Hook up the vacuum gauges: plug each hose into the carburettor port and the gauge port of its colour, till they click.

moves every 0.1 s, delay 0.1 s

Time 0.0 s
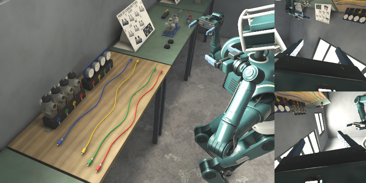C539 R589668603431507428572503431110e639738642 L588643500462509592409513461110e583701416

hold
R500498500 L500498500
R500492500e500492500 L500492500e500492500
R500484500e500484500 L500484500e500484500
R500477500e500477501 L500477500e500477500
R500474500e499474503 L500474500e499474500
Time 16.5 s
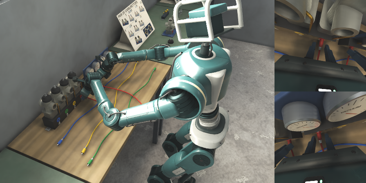C539 R437741570449586506542518589031e536699591 L423739537461586534537481591030e475701450

R535481509501515498500 L517481468497485500500
R543484514501518498500 L517485458497482499500
R548488518502518497500 L517488451497482499500
R550492522502517497500 L516492447497483499500e504505466
R550495524501516497500 L515495446497484499500
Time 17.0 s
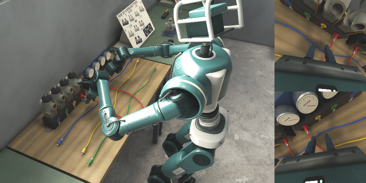C539 R461733578457587523567514573031e548701601 L432731514454587517509485599030e475702434

R549498525501515497500 L514498446497485499500
R549499525501514497500 L513499445497485500500e507494460
R549501526501514498500 L513502444497485499500e508489458
R549503526501514498500e536489520 L512503445497485499500
R549505528501515497500 L511505444497485499500
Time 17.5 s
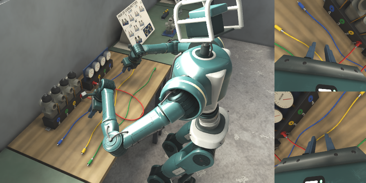C539 R487732591467588535584510553031e567699612 L439731485453588500481490598030e479699413

R548505528501515497500 L511505445498486499500
R547507527501514497500 L510507445498486499500
R547508528501515497500 L509508445497485499500
R546509529502516497500 L509510446496484499500
R544511529502517497500 L508511446497483500500
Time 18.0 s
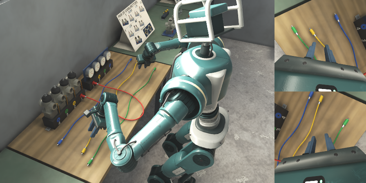C539 R513736606483588544596505527031e588693618 L444735455456588483455495589030e489693392

R540512527502518498500 L506512450497482500500
R534513525501518498500 L504513457497482499500
R524512519501516498500 L502513469497484499500
R516510514501513497500 L500511479497487499500
R509508508501509498500 L499508487498490500500
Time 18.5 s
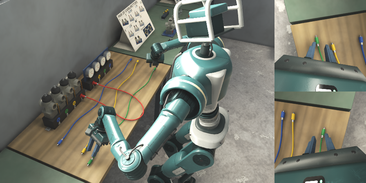C539 R529742618501587549600501497031e598688619 L445742434465587467430499572030e495688384

R504506504501506499500 L499505494499493500500
R501503502 L500502498
R500501501500501500500
hold
hold
R500508504 L498508498500502500500
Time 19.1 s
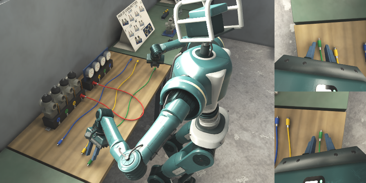C539 R530744619504587549600500492031e598689619 L445743433467587464426500567030e495689385

R500515507 L496515496500503500500
R500517506 L497517496499503500500
R499515503 L498514497
R499511502 L500510499500501500500
R500506501 L500506500
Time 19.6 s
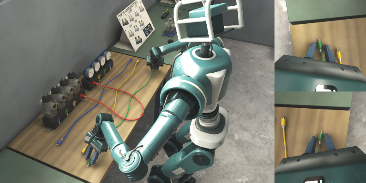C539 R530751621504587549600500492031e598691618 L444750431465587464428500570030e496690384

hold
hold
R501503500500500499470 L500502500500500499470
hold
R499502500
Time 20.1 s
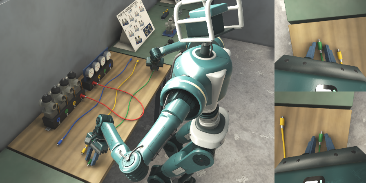C539 R530751621505587550600499491023e598691618 L443751432465587465429499570022e496690385

hold
hold
R499502500499499501500
hold
hold
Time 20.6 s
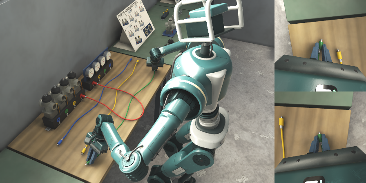C539 R530751621504587549600500492013e598691618 L444751432465587465429499570012e496690385

R497494499500498500500 L500494501500502499500
R494486498500495500500 L499486504500504499500
R490480496500490500500 L496480511500509500500
R484480493500485500500 L495480518500515500500
R477483490500483500500 L493483525500517500500
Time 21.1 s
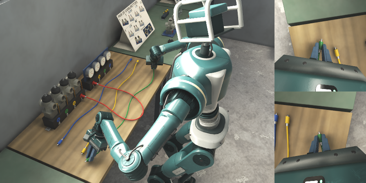C539 R527745620499587549600500503013e597689619 L443745435462587469436500577012e495688384

R472487487500482500500 L491486530500517500500
R468491486500482500500 L490490535500517500500
R465493485500482500500 L489493538500518500500
R461495483500482500500 L488495542501518500500
R459497482500483500500 L487497544501517500500
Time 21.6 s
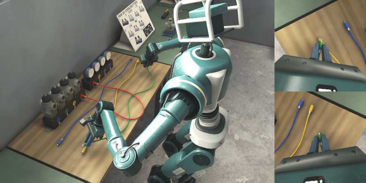C539 R510739613483587546593499536013e586693618 L438738453454587482465501594012e489693393

R458499482500483500500 L486500545500517500500
R457501482500482501500 L485502546500518500500
R457503483499482501500 L485502545501518500500
R457504484499482500500 L485503544501518500500
R458504486500482500500 L484505543501517500500
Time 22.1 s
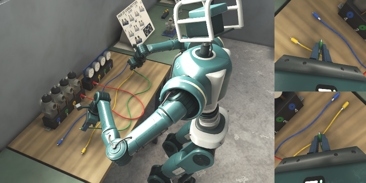C539 R487740604469587538577500564013e571697614 L430738477451587498497500600012e481698409

R460505487500482501500 L483506540500517500500
R463506489500482501500 L483505536500518500500
R466506492500482500500 L484505531501517500500
R472505495500484500500 L486505524501515501500
R478503498500487501500 L488505517501513500500
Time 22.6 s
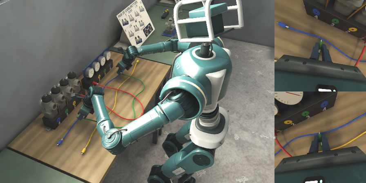C539 R466743598458587525551500586013e560697610 L422741497453587514529500596012e476698420

R485503501500492501500 L490503511500509500500e498502508
R490502502500495500500 L492502507500505500500
R495501501 L495501503
L498500501
R500500500 L500500500
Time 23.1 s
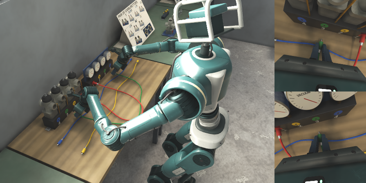C539 R460744598455587520541500591013e557697609 L417743502455587520540500592012e475699423

hold
R499500500 L499500500
R493500503 L493500502
R486500506500500501500 L486499506500500501500
R483500507 L483499507
R484499506501500501500 L483499507501500501500
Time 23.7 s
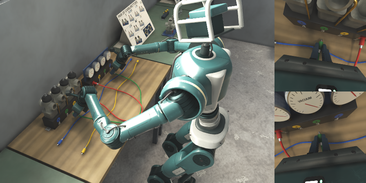C539 R456744600455587520541500591013e554697607 L413743503454587519540500592012e474698427

R487499505 L486499505
R490499504 L490499505
R492499503 L492499504
R492500504 L492500503
R489500505 L490501504
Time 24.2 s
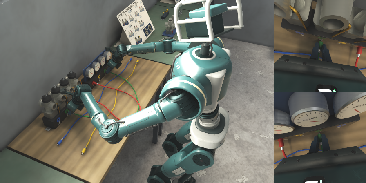C539 R450744602454586521541500591013e549696605 L407742506454587520540500592012e473697432

R486500507 L486500506
R483500508 L482500507
R481501509 L480500508
R481501509
L484501506
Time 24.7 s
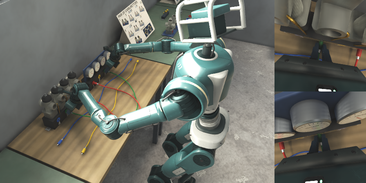C539 R448744603457588520541499591013e545695602 L405742507457588518540500592012e472696436

hold
hold
R493500503e504504501 L493500502
R501500500501500503500e509506504 L501500499501500503500
R502500499500500502500 L502500499
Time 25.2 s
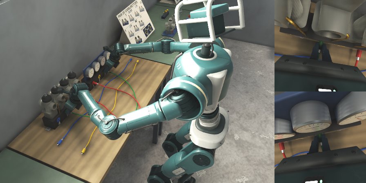C539 R448744603456587520540499591013e547696604 L405742507455587519540500592012e472696434

R502500500 L502500499
hold
hold
R502500500500500500518 L502500499500500499518
hold
hold
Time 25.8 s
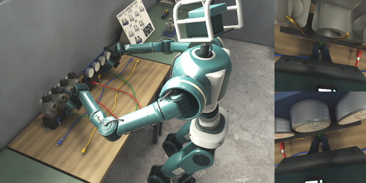C539 R448744603455587520540500592018e548696604 L406742507455587519540500592017e472696433

hold
L500500500
R500500500
hold
hold
R505492499500502500500 L505492496500498500500
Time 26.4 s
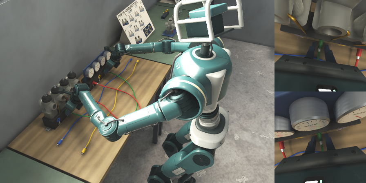C539 R449744603455587520540500592031e548696604 L406742507455587519540500592030e472696433

R512484498500504500500 L511485492500496501500
R519480501500509500500 L515480486500490501500
R524481506500513500500 L518481481500483500500e503501487
R527484511500516500500 L519484477500481500500
R529488515500517500500 L520488473500481500500
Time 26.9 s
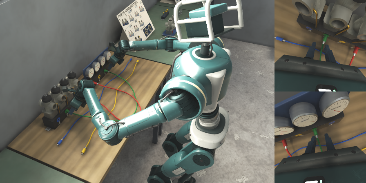C539 R460735605459587528557500582031e554694609 L414733498451587509519500598030e473696426

R530492519501516500500 L520492469500480500500
R531494522501516500500 L519495468500480500500
R532497524500517500500 L519498466499480500500
R532500526500516500500 L519501465499481500500
R532503528500516500500 L519504465500480500500
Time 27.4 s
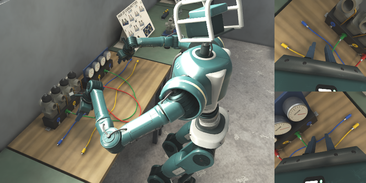C539 R477732617470586540579500561031e566692615 L425731480451587491482500598030e477696415

R530505528500516500500 L517506465500480500500e507496480
R530508529501517500500 L516508465499480500500e505491481
R527509527501516500500 L514509467500481500500e505489481
R525510527500516500500 L513511468500481500500
R523511526500517500500 L511512470500480500500
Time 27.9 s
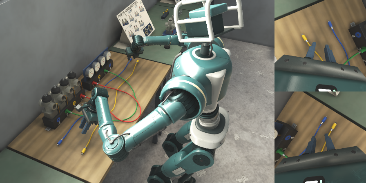C539 R492736632483586548594500534031e576692618 L433735462457586474448499585030e480693405

R520513523501517500500 L509514474500480499500e504497491
R517514522501516500500 L506514476500481500500e502495494
R512512517500514500500 L503512481499483500500e501499498
R507510511500512501500 L502510488500486500500
R503507507500509500500 L500508493500490500500
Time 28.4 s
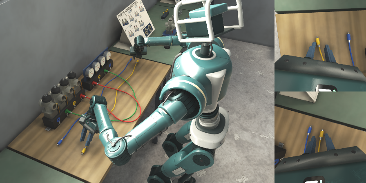C539 R500742642496586551600500507031e578693617 L436742451468587462423499564030e482693402

R501505504500506500500 L500505496500493500500e498499502
hold
L499500500500499500500
L500500500
R500500501
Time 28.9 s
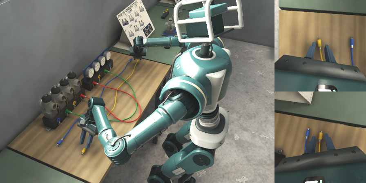C539 R500744643499586552600500502031e576694617 L435743450470587460419499558030e481692403

hold
hold
R499508502 L498508496500502500500
R499515504501499500500 L496515493500503500500
R499517504 L496517493499503500500
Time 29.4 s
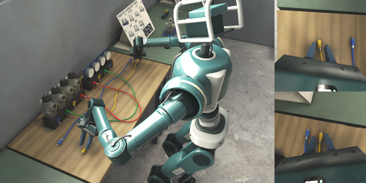C539 R500747644499585552600500502031e576695616 L435747448469587460420500560030e482693401

R499515502500499500500 L497514496
R499511501 L499510498
R500506500 L500506500
R500502500 L500503500
hold
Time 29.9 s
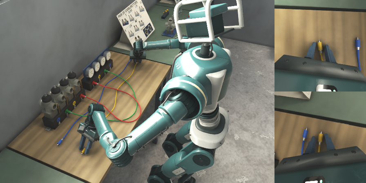C539 R500751645498585552600500503031e576696616 L434750447468586460421499561030e483694401

R500502500500500499470 L500503500500500499470
hold
hold
hold
L501503498500500499500
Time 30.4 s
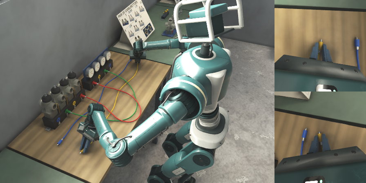C539 R500751645499585552600499503013e576696616 L433750448468586460421499562012e483694402

hold
hold
hold
R497492498500498501500 L501494500499501499500
R496481495499496501500 L501485503500504499500
R494473490499492501500 L499477511501510500500
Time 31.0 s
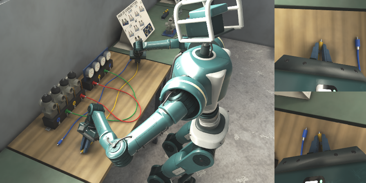C539 R499749644497585552600500505013e576695616 L434749448468586461422500563012e483693401

R491473483499487501500 L499476517501516500500
R487476475500484501500e500497501 L499479524501519500500
R483479469500484501500 L499483530502519500500
R480485464499484501500 L499487536502519501500
R478489461499484500500 L499491539501519501500
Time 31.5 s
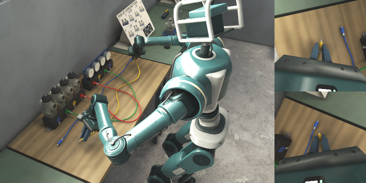C539 R493736632483585549595502530013e576693617 L433738460458587474445498583012e480690403

R476493457499483500500 L498493543501520500500
R475496456499483501500 L498496545502519500500
R474500454499483502500 L498499547502519500500
R473502454499484502500 L497502547502519500500
R472504456499484501500 L496503546502519500500
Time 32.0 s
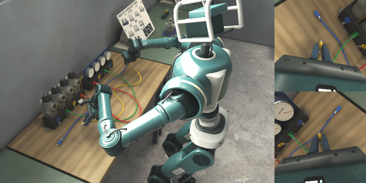C539 R479734608467586540581504558013e566695613 L433735484451587493478496598012e475691415

R472506458499484501500 L496505545502519500500
R473509462499484501500 L495506543502519500500
R473510465499484501500 L493507541502520501500
R473512470499483501500e484508487 L492508537502520501500
R475512476499484501500 L491509532502518500500
